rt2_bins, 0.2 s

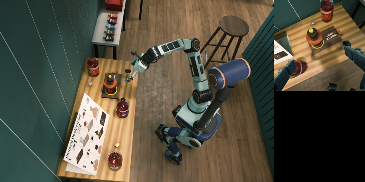R 478 286 1122, 45 20 -87, 42 -91 1, 138. Base. Camera -99 1011 2330, 31 -45 -84, -75 -65 7

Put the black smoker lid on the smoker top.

1 128 128 128 128 128 128 0 128 128 128
